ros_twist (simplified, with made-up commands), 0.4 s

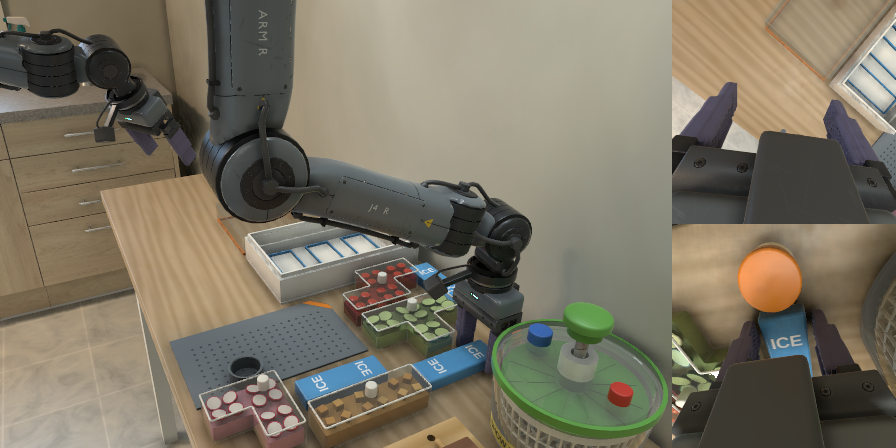R 299 -408 20, -1 0 -100, -50 -87 0, 57. L 289 221 225, 50 0 -87, 0 -100 0, 94. Base. Camera -393 -587 575, 76 48 -45, 54 -84 0

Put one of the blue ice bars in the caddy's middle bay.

right_twist: {linear: {x: 0.000, y: 0.000, z: -0.001}, angular: {x: 0.00, y: 0.00, z: 0.00}}
right_gripper: {position: 0.017}
left_twist: {linear: {x: 0.000, y: -0.001, z: 0.000}, angular: {x: 0.00, y: 0.00, z: 0.00}}
left_gripper: {position: 0.094}
cmd_vel: {linear: {x: 0.000, y: 0.000}, angular: {z: 0.000}}
